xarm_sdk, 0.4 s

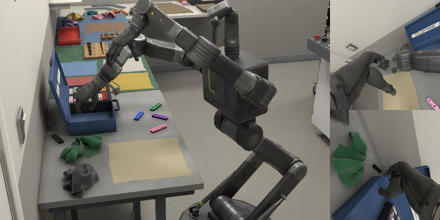R 635 -202 988, 3 -41 -91, 100 8 0, 24, tips 15 20 124, 15 74 126, 6 44 74, -10 40 66, -22 38 59. L 499 -74 1227, 0 0 -100, -100 0 0, 96, tips 15 12 123, 21 -106 124, 4 -106 125, -13 -107 122, -28 -104 102. Base. Camera 1084 1467 1808, -40 -80 -44, -89 45 -1
right.set_servo_cartesian([634.7, -201.7, 988.4, -179.9, 24.2, 94.7])
right.set_gripper_position(215)
right.move_thumb(15.1, 19.8, 124.1)
right.move_index(15.1, 74.3, 125.6)
right.move_middle(6.0, 43.8, 74.2)
right.move_ring(-9.9, 40.3, 66.0)
right.move_little(-21.6, 38.4, 59.5)
left.set_servo_cartesian([499.2, -74.0, 1226.7, 179.9, 0.1, -90.0])
left.set_gripper_position(850)
left.move_thumb(15.1, 12.0, 123.1)
left.move_index(21.1, -105.7, 124.2)
left.move_middle(4.0, -106.2, 125.3)
left.move_ring(-12.5, -106.9, 121.5)
left.move_little(-28.1, -104.4, 102.2)
base.move(0.0, 0.0, 0.0)

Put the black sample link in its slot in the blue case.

right.set_servo_cartesian([698.0, -182.4, 953.8, -179.8, 28.5, 98.6])
right.set_gripper_position(218)
right.move_thumb(15.1, 19.8, 124.2)
right.move_index(15.2, 74.4, 125.2)
right.move_middle(5.9, 44.1, 74.2)
right.move_ring(-10.0, 40.3, 66.3)
right.move_little(-21.4, 38.4, 59.5)
left.set_servo_cartesian([499.3, -73.5, 1226.8, 179.8, 0.1, -90.0])
